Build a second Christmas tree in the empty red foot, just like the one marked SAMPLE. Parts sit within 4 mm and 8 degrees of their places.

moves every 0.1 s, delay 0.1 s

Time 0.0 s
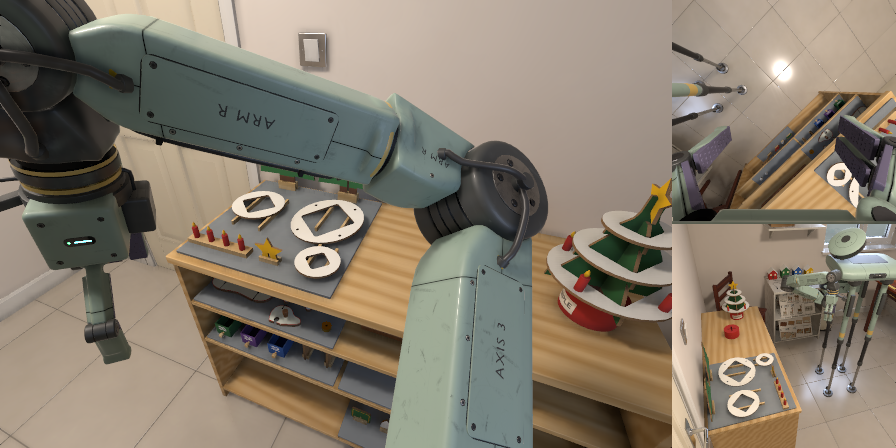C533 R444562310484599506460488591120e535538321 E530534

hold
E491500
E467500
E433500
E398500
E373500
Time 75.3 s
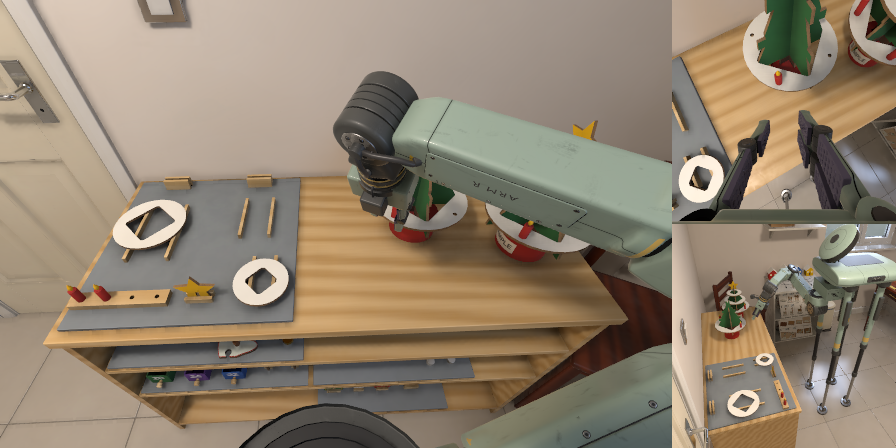C544 R519593351519590540590500457036e580545274 E497546

R444510488502490500500e483501541
R443510489502491500500e479509551
R443511490503491500500e473504551
R443512491503491500500e466494547
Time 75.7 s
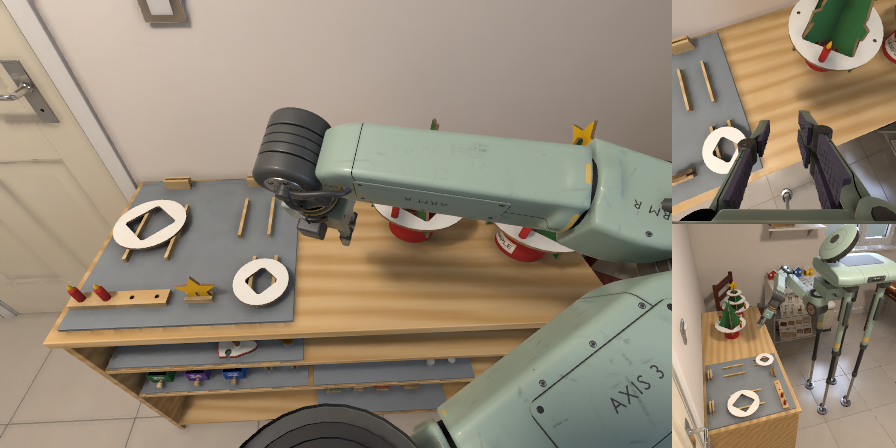C544 R496597346515588545595500469036e573544291 E497546

R443512491503490499500e460492546
R443512492503490499500e458506550
R444512492503491500500e454511548
R444513493503491501500e450505541
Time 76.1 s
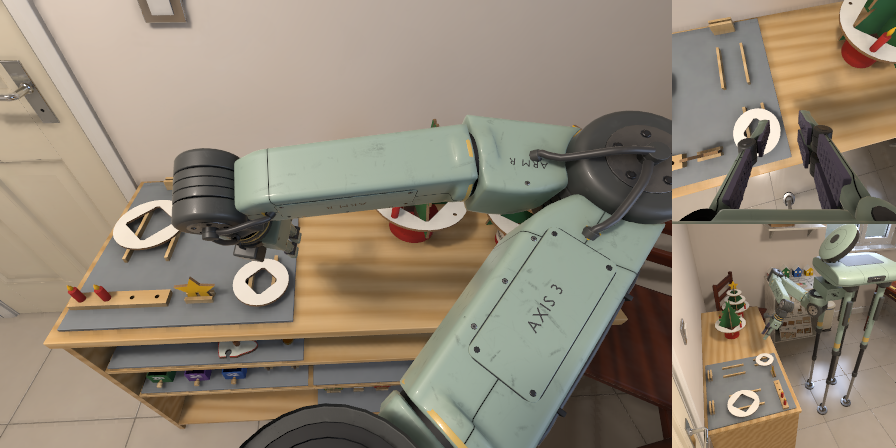C544 R473602342510586551598499482036e557543311 E497546

R444512493503491500500e447499535
R444512494503490500500e446498529
R443513494503490500500
R444513494503491501500
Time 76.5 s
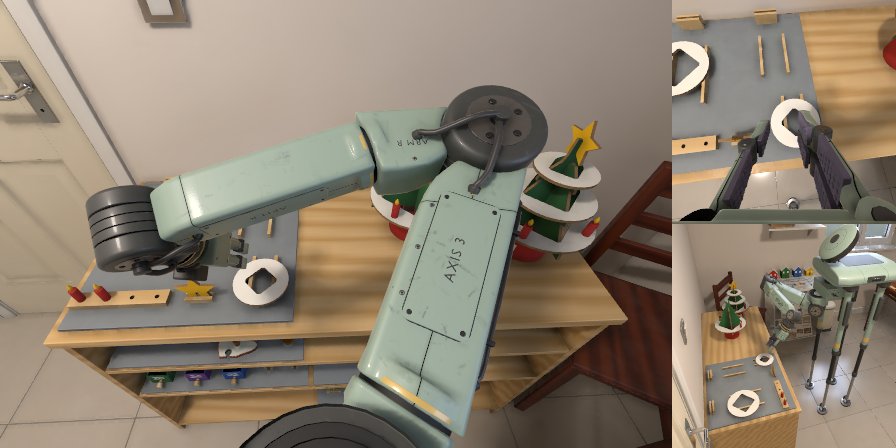C544 R450607339503583555600499495036e535544326 E497546

R444512493503491501500
R444512493503490501500
R444512493503490501500
R445512493503491501500
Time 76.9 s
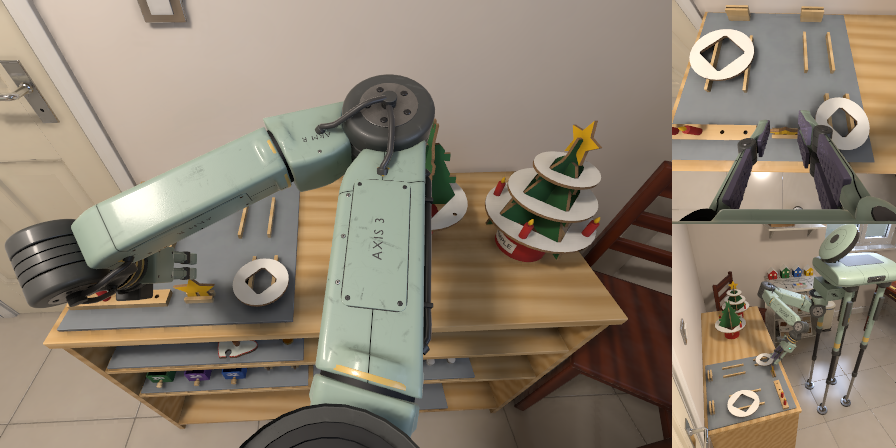C544 R426613336496581559600500508036e511545334 E497546

R444512492503491501500
R444511491502490501500
R446510491502490501500
R450509491503491501500
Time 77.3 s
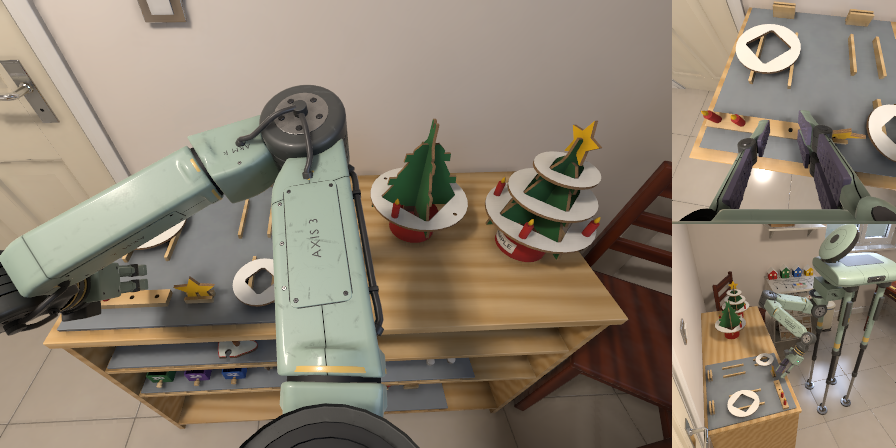C544 R403618333488579561598499520036e489549335 E497546

R461507492502493501500
R476504495501496501500
R489501499
R496500500500499501500
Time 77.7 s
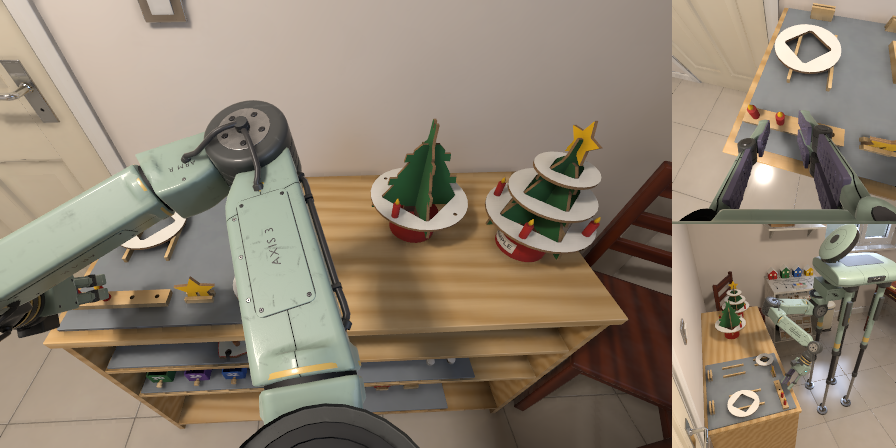C544 R387621329482577561596499529036e476552333 E497546

hold
hold
R500503502
R500507504
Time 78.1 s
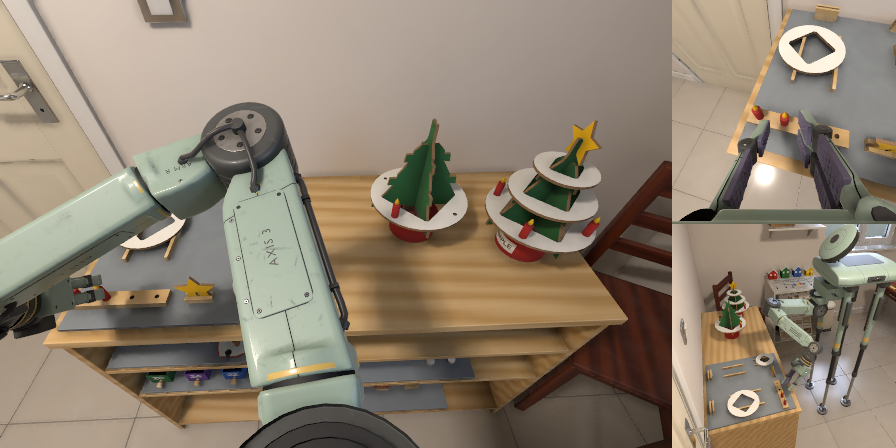C544 R386621329481577561595500530036e475552333 E497546

R499513507
R498516509
R497518510
R497518510
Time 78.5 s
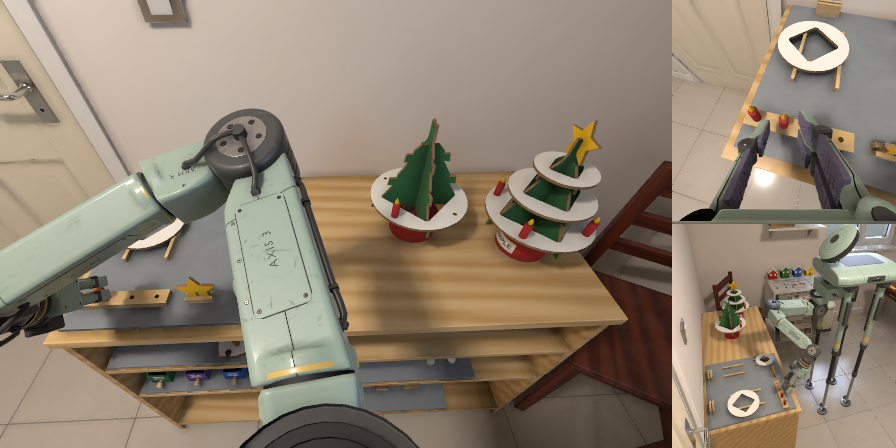C544 R385625332481577561595500530036e475555334 E497546

R497515510
R498512509
R498509507
R499506504
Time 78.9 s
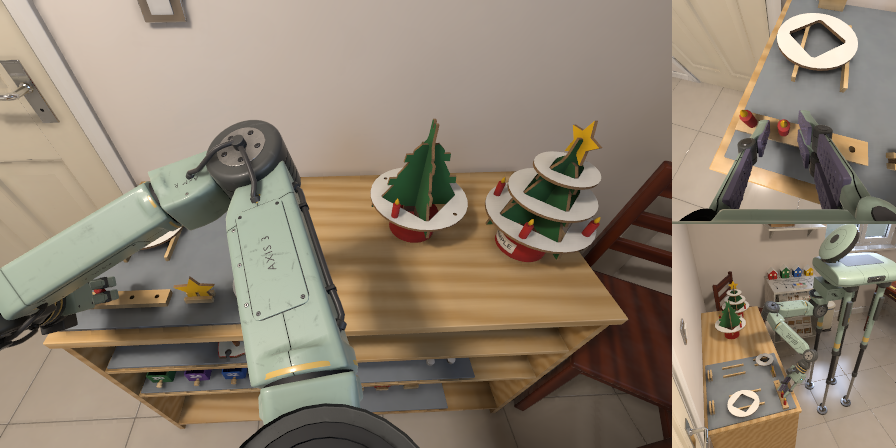C544 R384632336481577561595500530036e475559335 E497546

R499502502
hold
R500500500500499500473
R500500500
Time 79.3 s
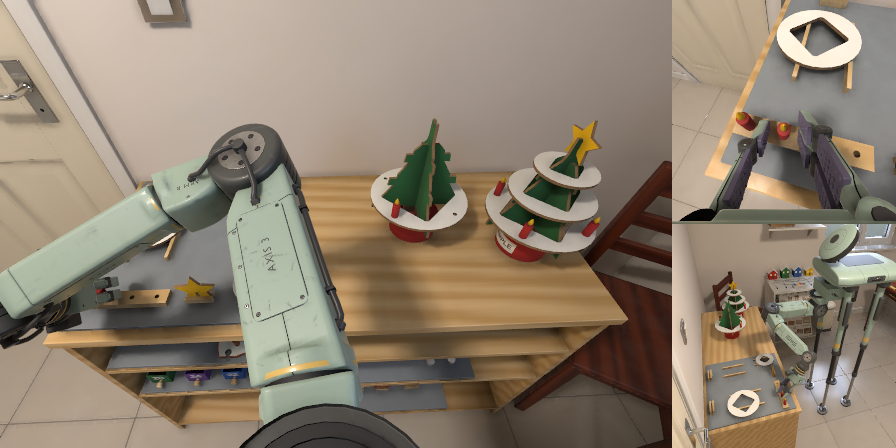C544 R384633337481577561595500530036e475560335 E497546

hold
hold
hold
hold
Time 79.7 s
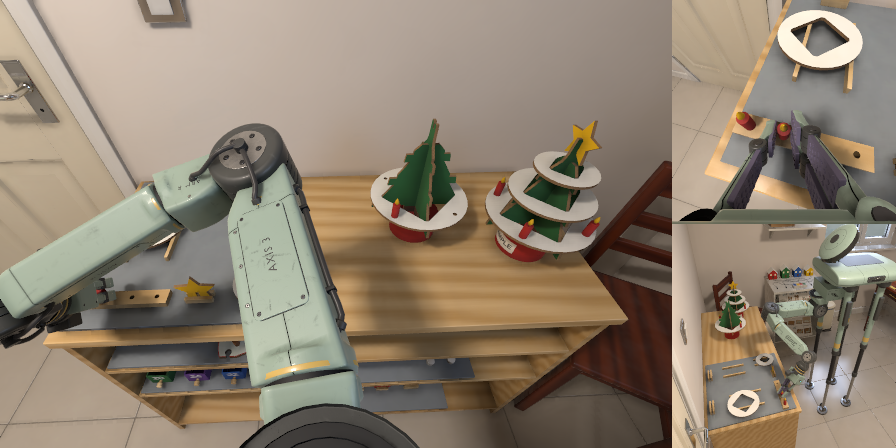C544 R384633337480577561595500531016e475560335 E497546

hold
hold
R500499500
R500497500
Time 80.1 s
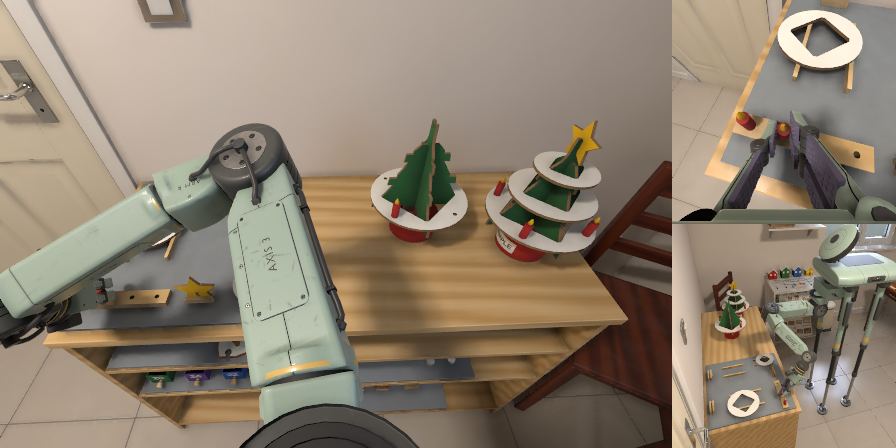C544 R384633337480577561595500531015e475560335 E497546

R500493500
R500486500
R500481500
R500482500
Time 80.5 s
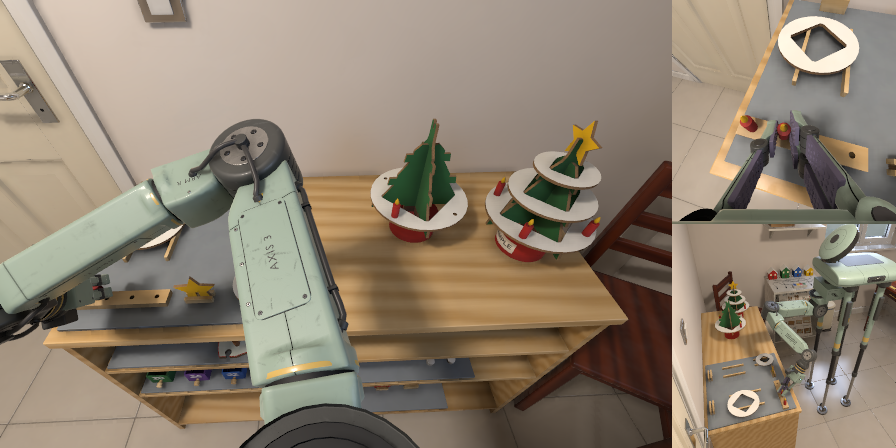C544 R384629337480577561595500531015e476558335 E497546

R500486500
hold
hold
R500500500
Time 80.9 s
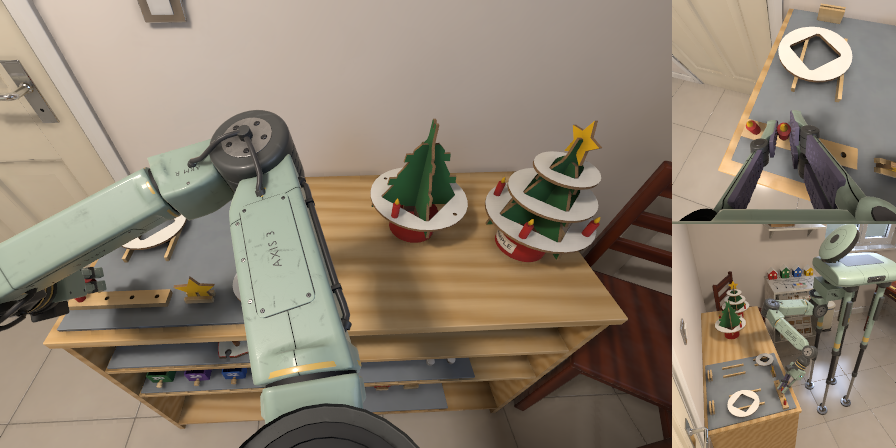C544 R384624337480577561595500531015e476555335 E497546

hold
R501499501500501500500
R507499504500502500500
R516498508500504500500
R530495515500508500500
R542492521500511500500e531489503
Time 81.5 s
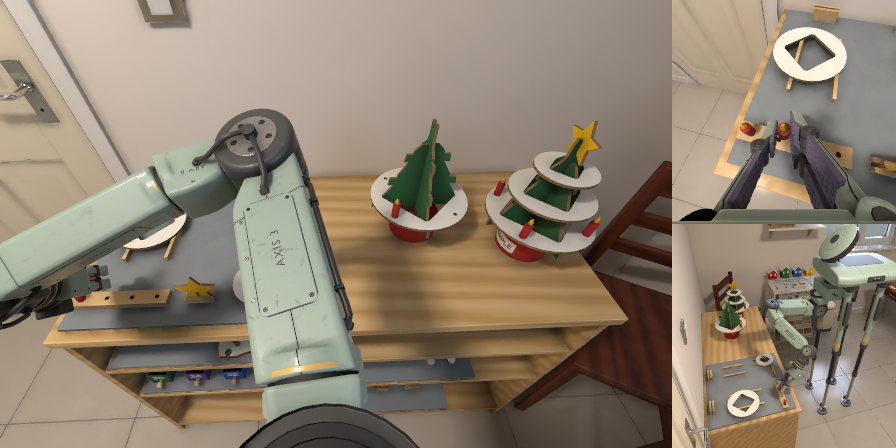C544 R387624339482577562596500528015e479555335 E497546

R550491525500513500500e538487502
R552491526500514500500
R552491526500514499500
R552490526500514499500
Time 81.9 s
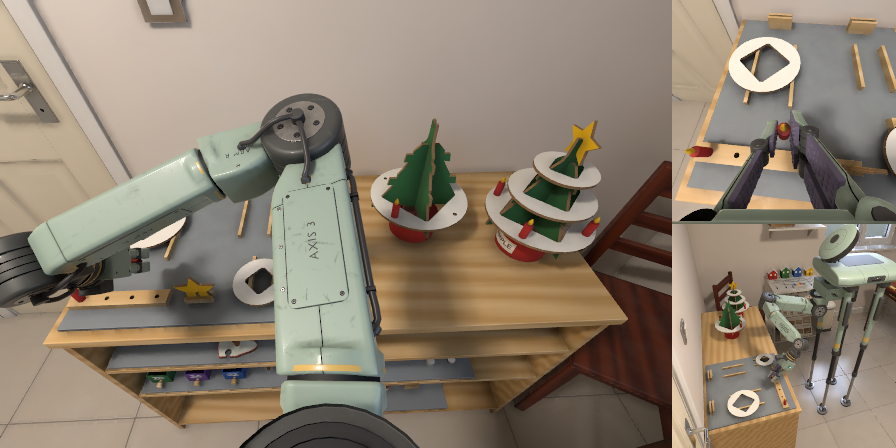C544 R405620348492577564599501512015e494551336 E497546

R552491526500514499500
R553491526500514500500
R553491526500514500500
R551490526500514499500
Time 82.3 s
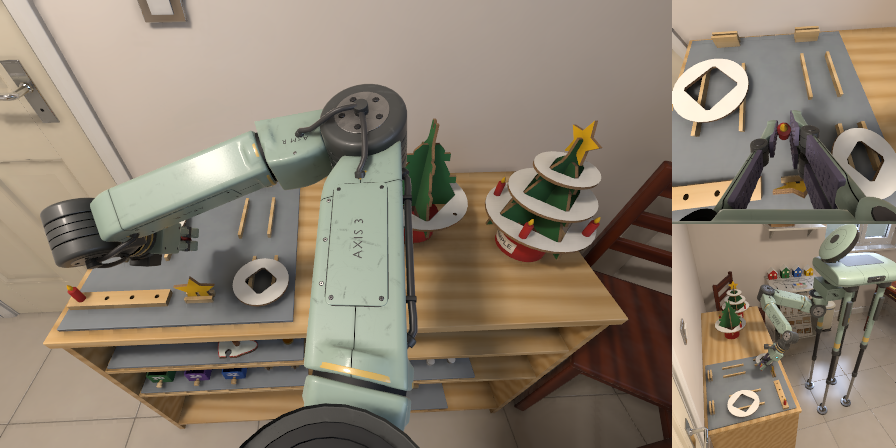C544 R427617359505577564600500492015e511547334 E497546

R551491526500514499500
R552491526501514500500e537508492
R553491526501514500500e538511491
R552491526500514499500e533505489
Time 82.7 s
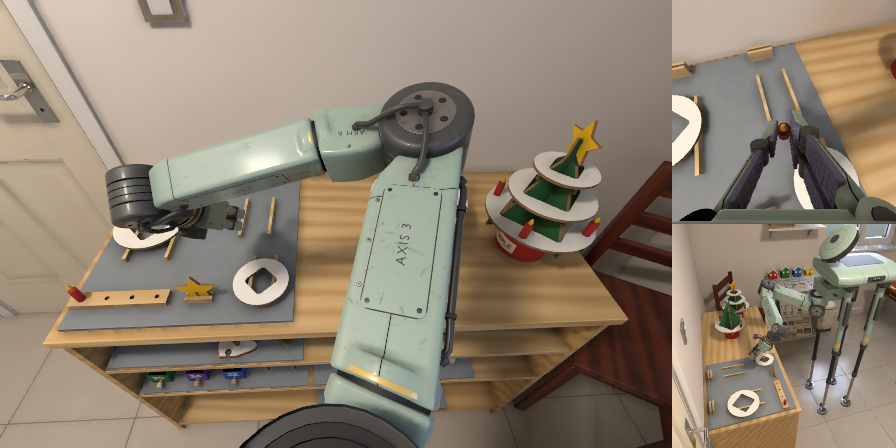C544 R449613370517577562596500473015e527547331 E497546

R553491526500514499500
R552490525500514500500
R552491525500514500500
R551491526500514499500
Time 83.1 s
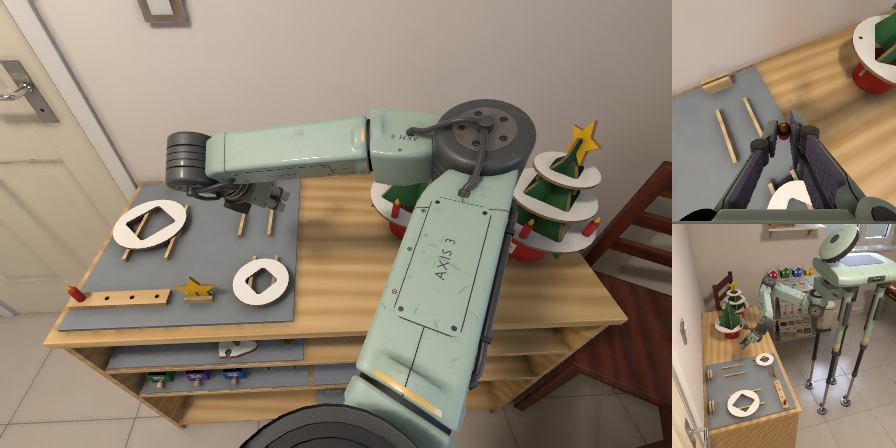C544 R470609380529577557589500454015e540548325 E497546

R552491526501514499500
R552490525501513500500
R553490526501514500500
R552490526500514500500
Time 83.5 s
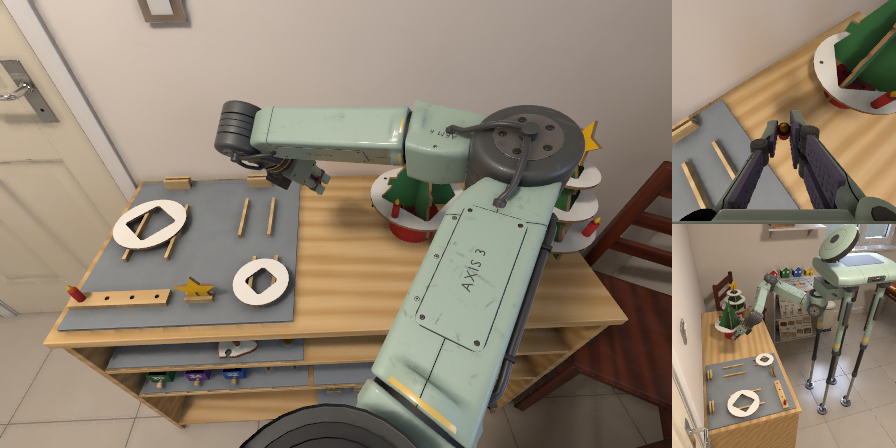C544 R492605391540577550578500438015e548547320 E497546

R551491525500513499500
R551491524501513499500
R550493524501513499500
R546496522500512500500
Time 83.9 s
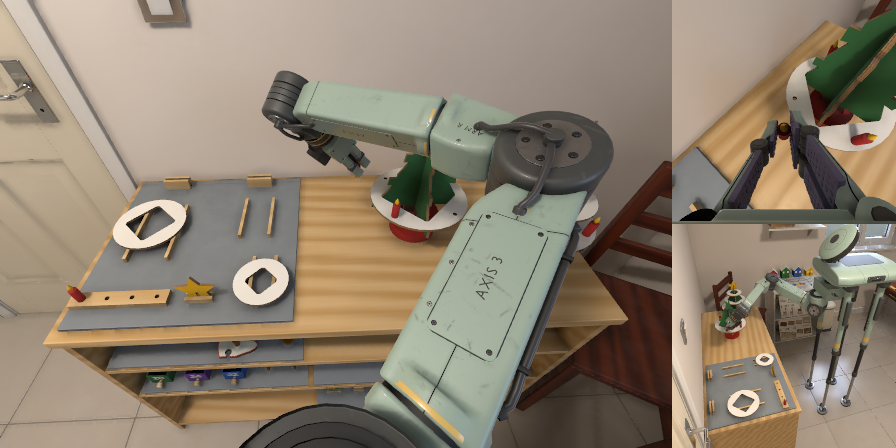C544 R513601402549577541565500424015e551547317 E497546

R535507518500509500500
R521517511501505500500
R509521506
R504517502
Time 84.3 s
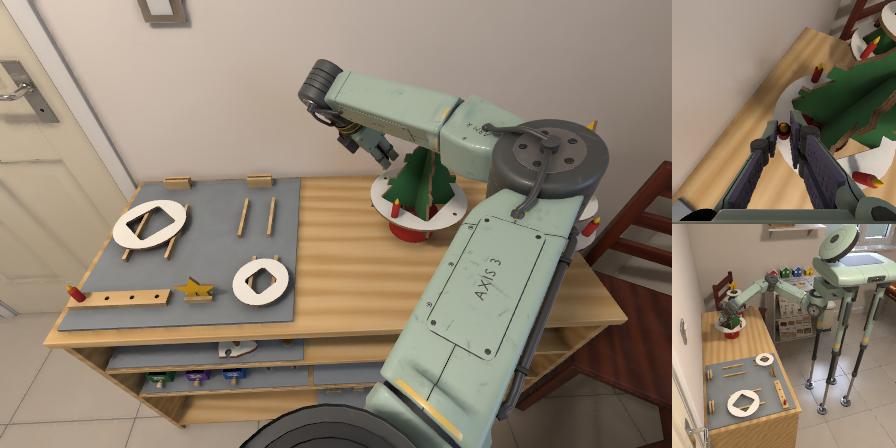C544 R528603409554577535554500416015e552550318 E497546

R501509501
hold
hold
hold
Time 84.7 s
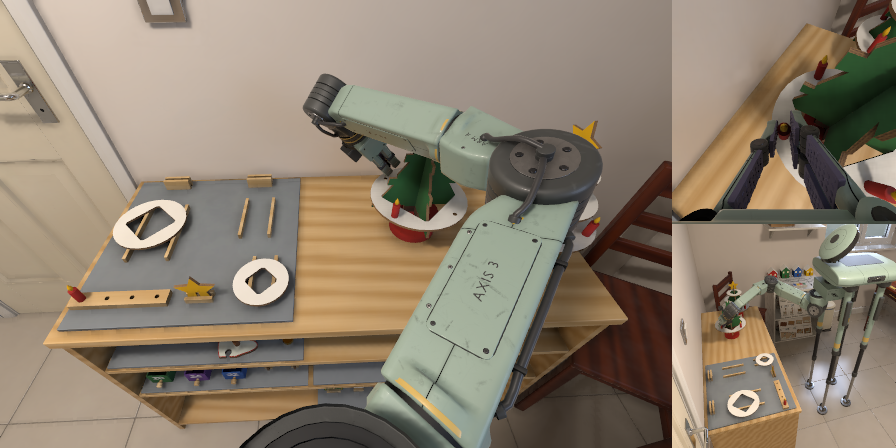C544 R529608410554577535554500416015e553552318 E497546

hold
R500501500
R500502500
R500504500
R500505500
R500505500
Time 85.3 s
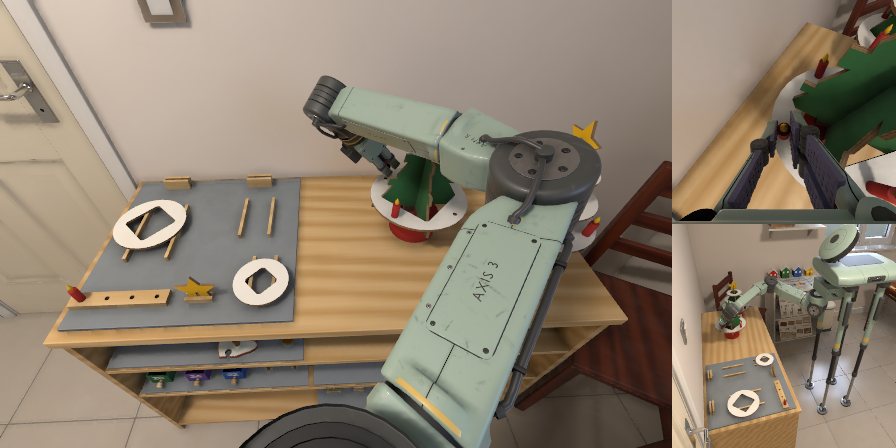C544 R529609410554577535554500416015e553552318 E497546

R500505500
R499505500
R500505500
R500505501
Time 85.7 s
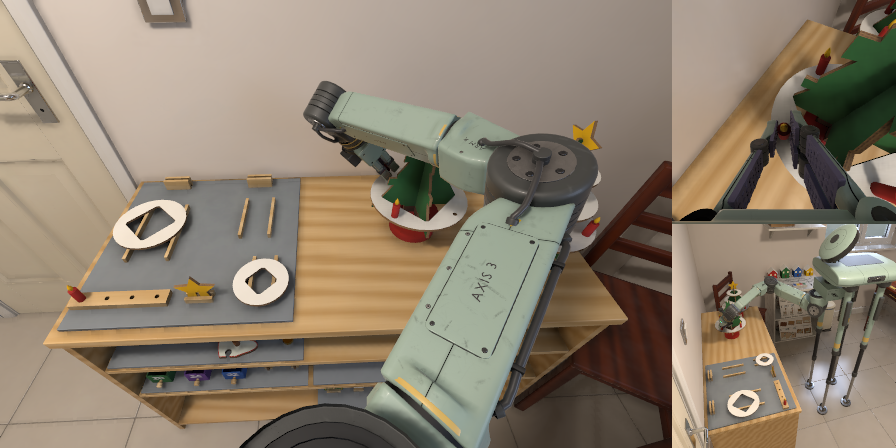C544 R529611410554577535554500416015e553554319 E497546

hold
R500502500
hold
hold
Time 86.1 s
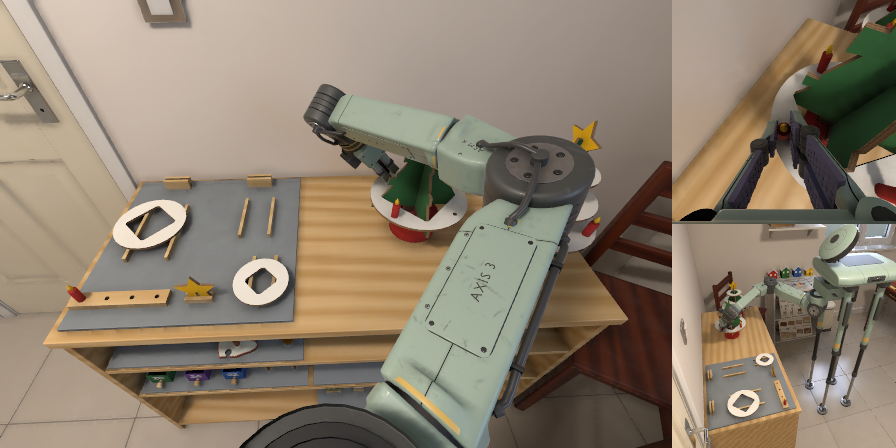C544 R529612410554577535554500416015e553554319 E497546

R500500500499500500500
hold
hold
R500500500500500500513
hold
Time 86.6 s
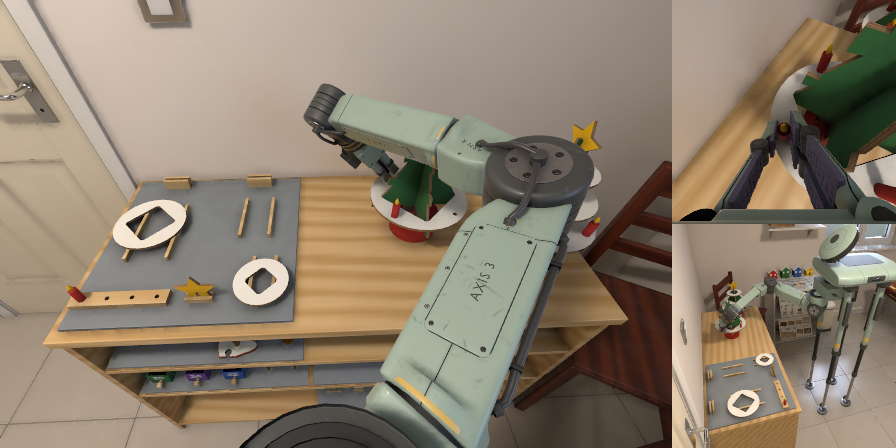C544 R529612410554577534554500416015e553554319 E497546

hold
hold
hold
hold
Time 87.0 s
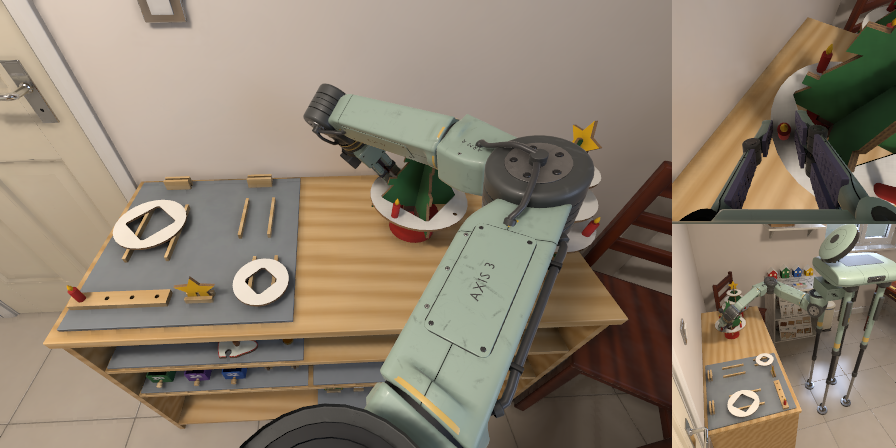C544 R529612410554577534554500416028e553554319 E497546

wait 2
R498496499
R496491498
R493482495
R489477493500499500500
R482477490500497500500
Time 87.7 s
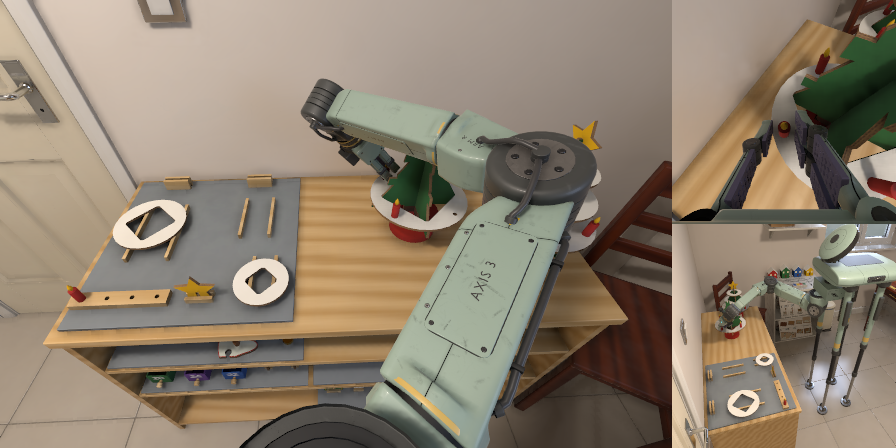C544 R528609409554577534554500416028e552552319 E497546

R474484486500495500500
R463493481500492500500
R456501478500490500508
R452505476500489500500
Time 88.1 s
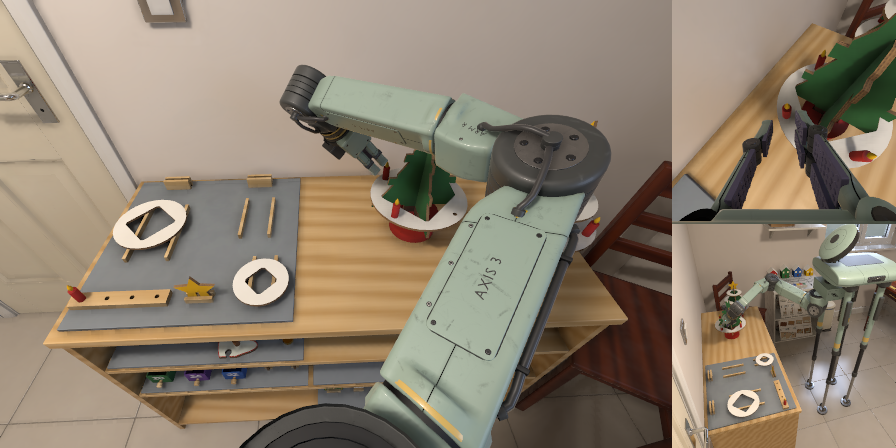C544 R517602403551577538560500420028e551548318 E497546

R450506474500488500500
R450507475500488500500
R449507475500487500500
R450507475499487500500
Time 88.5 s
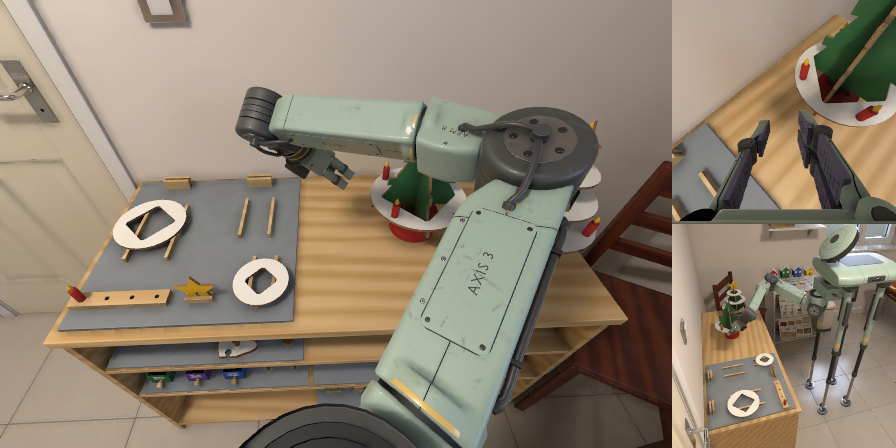C544 R497604393544576547572500431036e548547320 E497546

R449507474499487500500
R450507475499488500500
R449507475500488500500
R451506475500488501500
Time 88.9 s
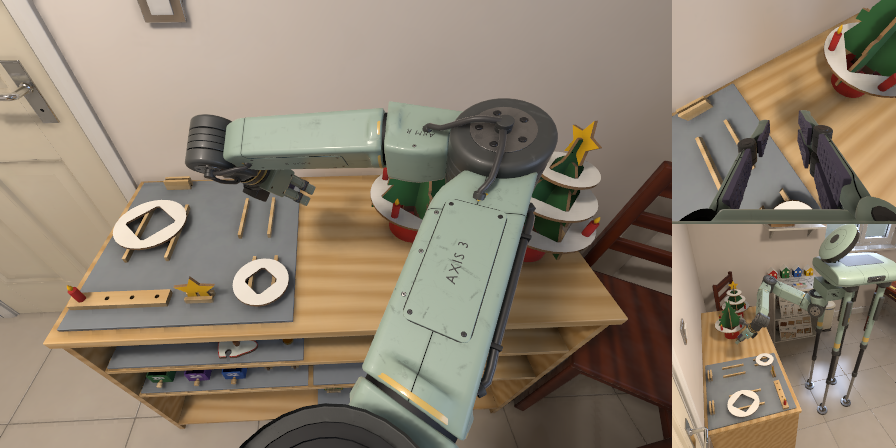C544 R476607382536576554584500446036e540547325 E497546

R450507474500487501500
R450507475499487500500
R450507475499488500500
R450506475500488500500
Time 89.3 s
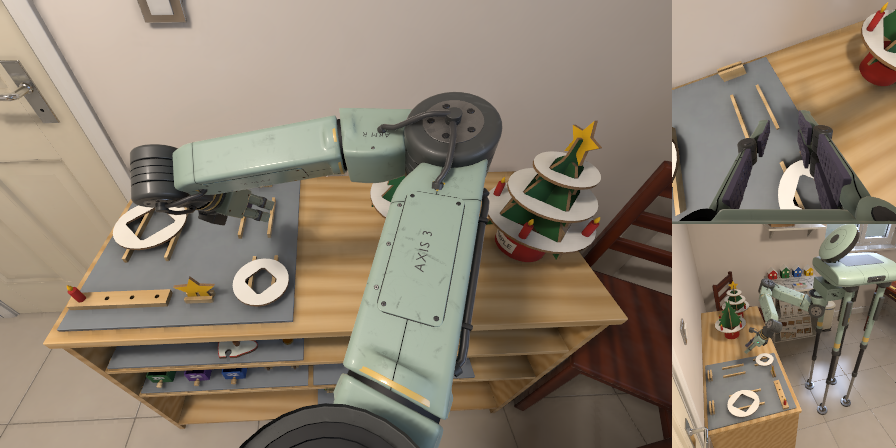C544 R455610371525576560592500461036e529548330 E497546

R449507474500487500500
R450507474500487500500
R450507474499487501500
R449506474499487501500
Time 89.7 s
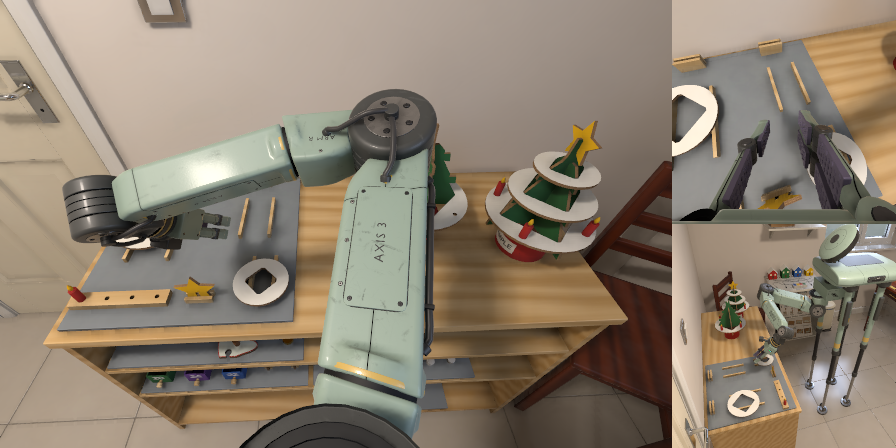C544 R435612361515576563598499478036e514549335 E497546

R450506475500488500500
R449507474500487500500
R450507474500487501500
R450506474500487501500
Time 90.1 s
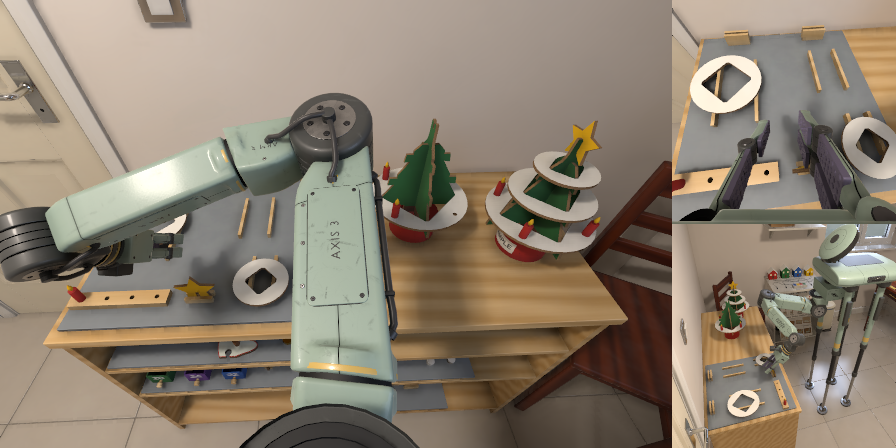C544 R414615350504576564600499496036e497551336 E497546

R449506474500487501500
R449507474500487500500
R452506475500488500500
R452506475500488501500
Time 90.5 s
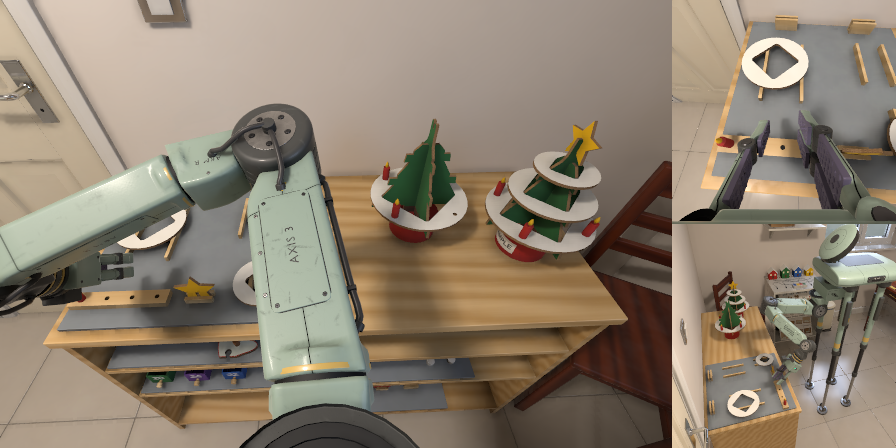C544 R394618339492576564599499513036e480554335 E497546

R456506477500488501500
R467505483500491500500
R479502489500494500500
R489501494
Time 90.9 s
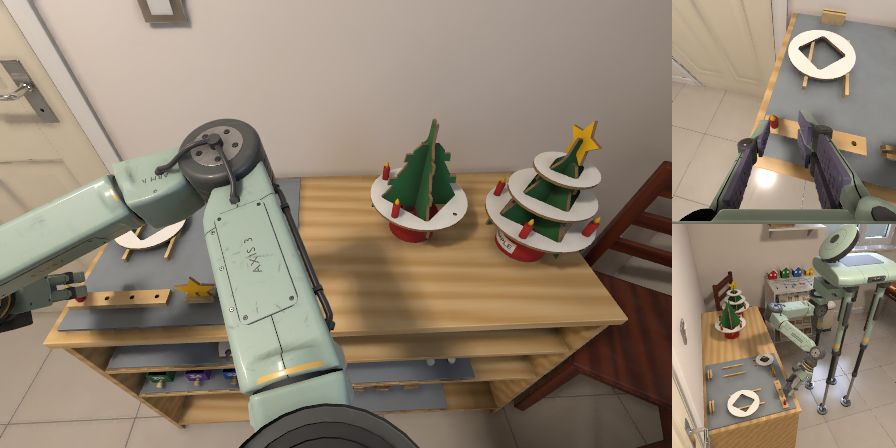C544 R376620330482576562596499528036e467557332 E497546

hold
hold
hold
hold
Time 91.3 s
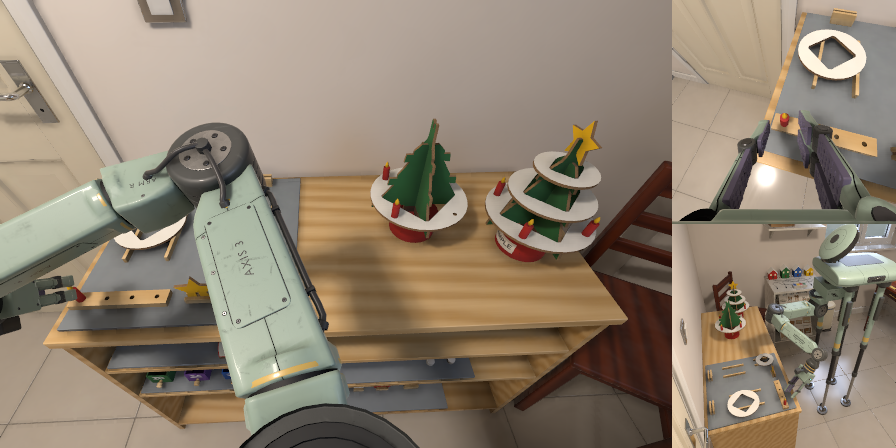C544 R373621329481576562595499531036e465557331 E497546

R500502501
R499506503
R499513507
R498518509
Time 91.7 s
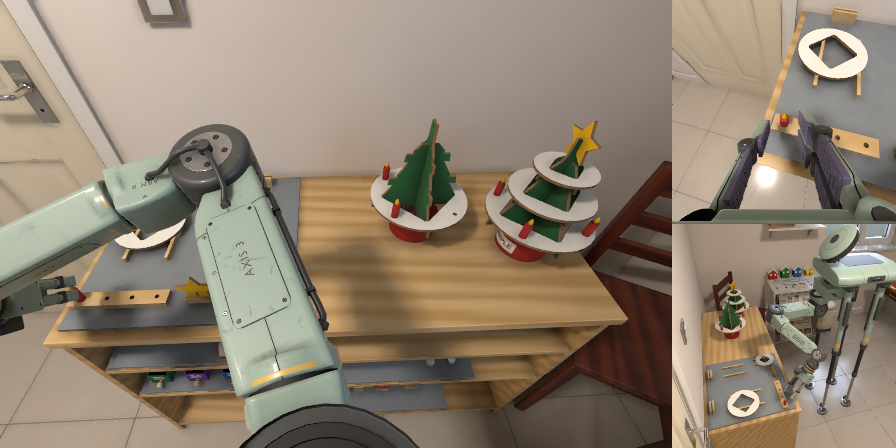C544 R373622330480576561595500531036e465558331 E497546

R498519510
R497518510
R497516510
R497513510
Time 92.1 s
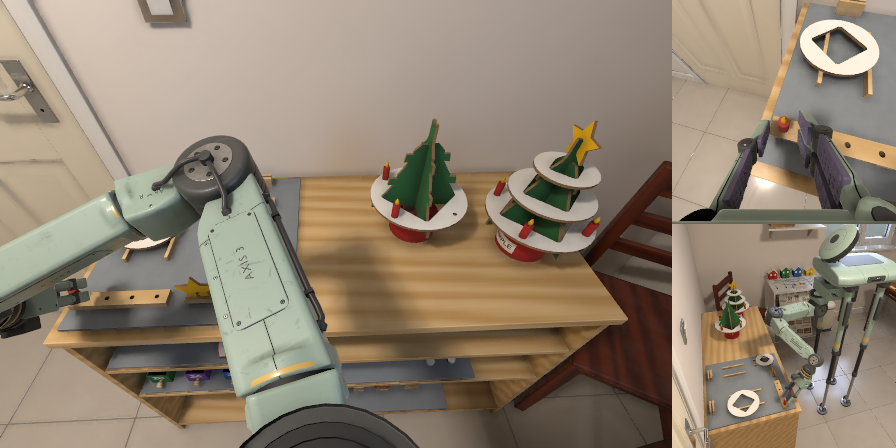C544 R372630334481576562595499531036e465562332 E497546

R498508507499500501500
R499505504
hold
R499501501
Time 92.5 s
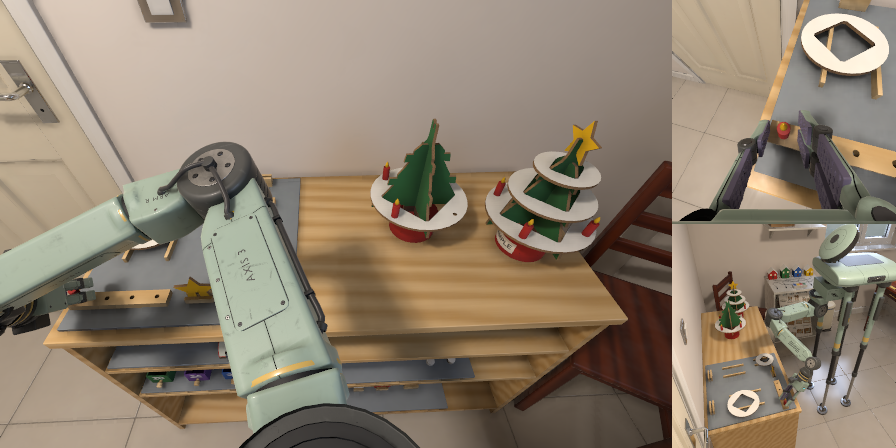C544 R371633336480577561595500531036e465565332 E497546

hold
R500500500500500500473
hold
hold
hold
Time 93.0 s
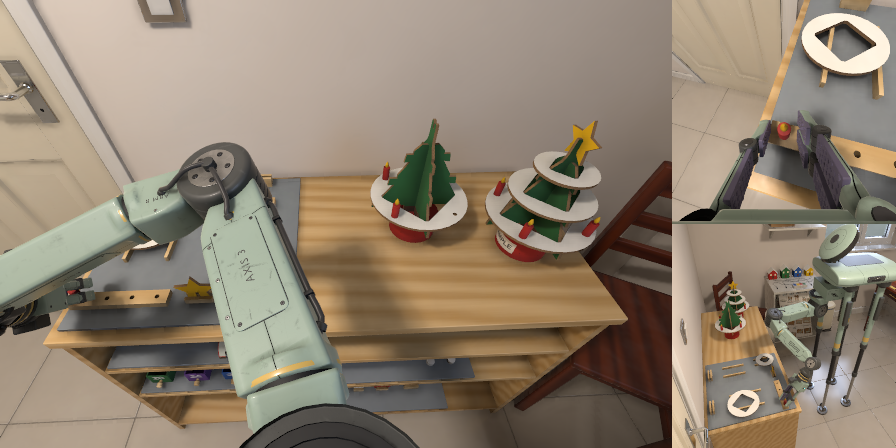C544 R371633336480577561595500531031e465565332 E497546

hold
hold
hold
hold
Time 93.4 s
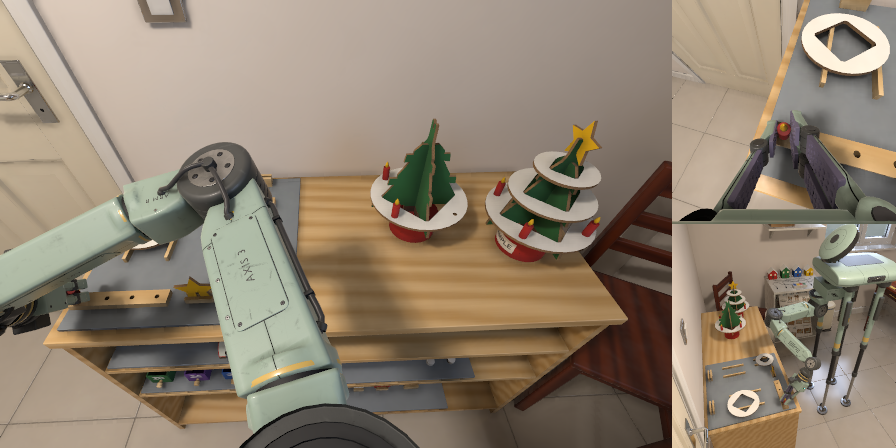C544 R371633336480577561595500531015e465565332 E497546

R500498500
R500495500
R500490500
R500483500
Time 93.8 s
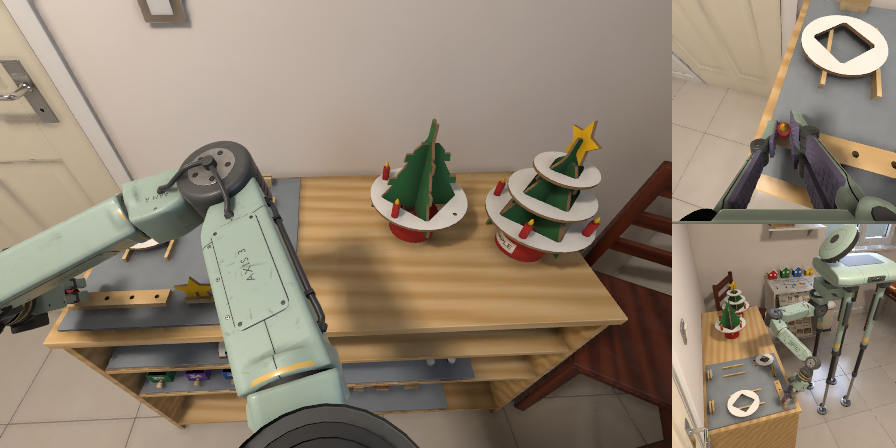C544 R371632336480577561595500531015e465564332 E497546

R500481500
R500483500
R500490500
hold
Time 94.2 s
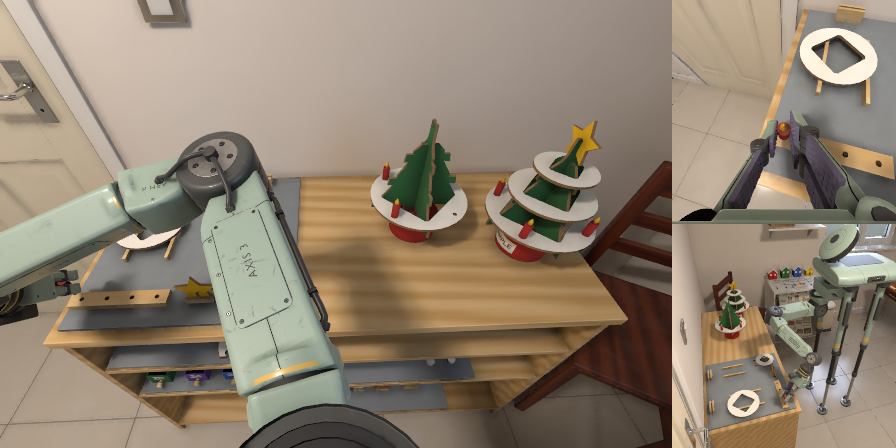C544 R371625336480577561595500531015e466561332 E497546

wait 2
R500500500
R501499501
R506498504
R514495508500501500500
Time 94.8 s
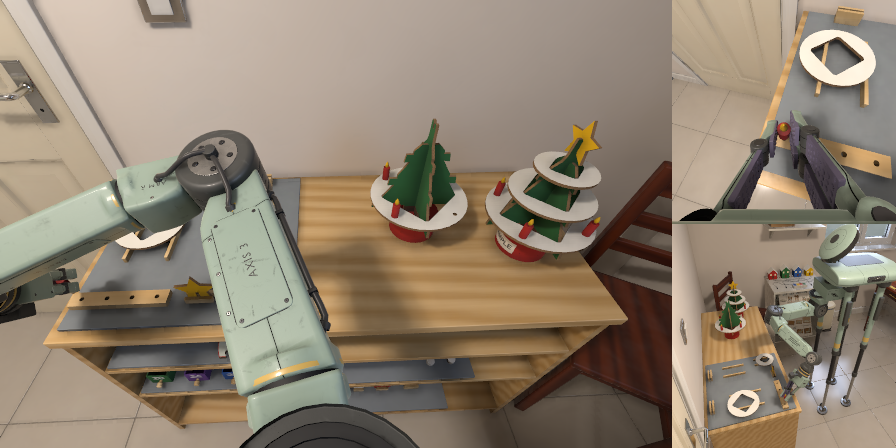C544 R371624336480577561595500531015e466560332 E497546

R527490514500503500500
R537486520500505500500e534484507
R545483524500506500500e542483507
R547482523500506499500
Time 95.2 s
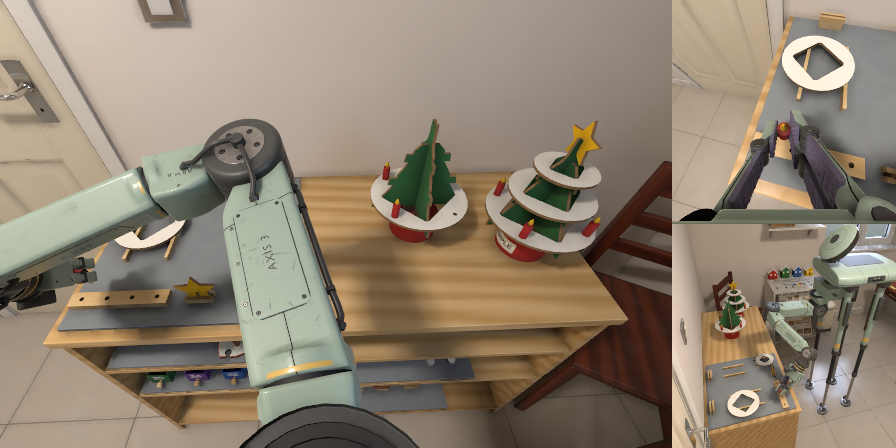C544 R381621342482577562596501527015e476557335 E497546

R551481522500506499500
R551481520500507499500
R552482516500507500500
R553482515500507500500
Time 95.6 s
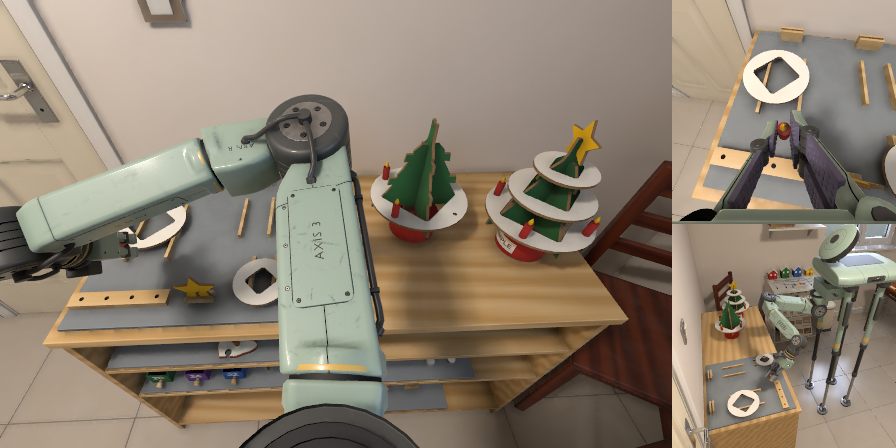C544 R401613351487577563598500519015e495551336 E497546

R555482512500507499500
R554482510500507499500
R553483508500506499500e549500490
R555483507500507499500e551509490
